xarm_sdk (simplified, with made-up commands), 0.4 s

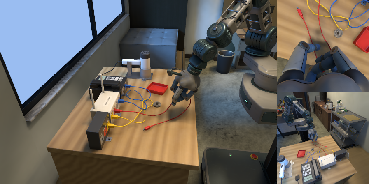R 470 97 75, 35 1 -94, -42 -89 -17, 25, tips 0 -24 158, -16 0 127, 0 20 158, 23 0 96. Camera 493 912 638, 16 -83 -54, -99 -17 -3
arm.set_servo_cartesian([470.0, 97.0, 74.7, -169.8, -17.9, -28.2])
arm.set_gripper_position(134)
arm.move_thumb(0.0, -24.1, 157.9)
arm.move_index(-15.6, 0.0, 127.0)
arm.move_middle(0.0, 20.2, 157.6)
arm.move_ring(22.7, 0.0, 96.2)

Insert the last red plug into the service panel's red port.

arm.set_servo_cartesian([492.7, 121.8, 75.8, -170.7, -22.3, -10.6])
arm.set_gripper_position(133)
arm.move_thumb(0.0, -24.2, 157.8)
arm.move_index(-19.2, 0.0, 123.2)
arm.move_middle(0.0, 19.8, 157.9)
arm.move_ring(23.5, 0.0, 98.0)
